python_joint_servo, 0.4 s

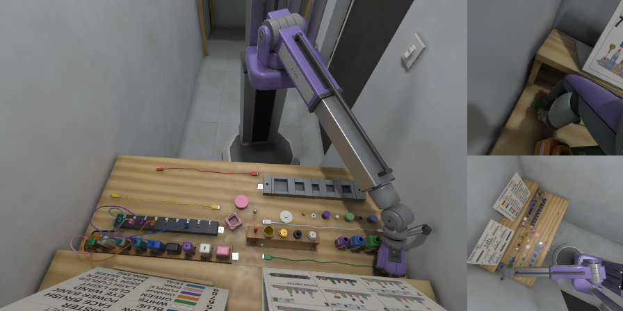R joints -17 77 307 -13 -41 47, 901 260 14, 4 26 -97, 96 -29 -4, 0, tips 16 40 120, 15 65 122, 7 33 77, -8 29 69, -17 31 61. Torso joints 692. Base. Camera 961 -273 891, -55 4 -83, 9 100 -2
arm.servo_j([-0.299, 1.337, 0.307, -0.230, -0.713, 0.814])
arm.gripper.move(0.000)
arm.move_thumb(0.016, 0.040, 0.120)
arm.move_index(0.015, 0.065, 0.122)
arm.move_middle(0.007, 0.033, 0.077)
arm.move_ring(-0.008, 0.029, 0.069)
arm.move_little(-0.017, 0.031, 0.061)
torso.move(0.692)
base.move(0.000, 0.000, 0.000)

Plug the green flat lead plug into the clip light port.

arm.servo_j([-0.299, 1.340, 0.307, -0.228, -0.717, 0.812])
arm.move_thumb(0.016, 0.044, 0.119)
arm.move_index(0.016, 0.062, 0.122)
arm.move_middle(0.007, 0.032, 0.073)
arm.move_ring(-0.008, 0.028, 0.065)
arm.move_little(-0.016, 0.031, 0.059)
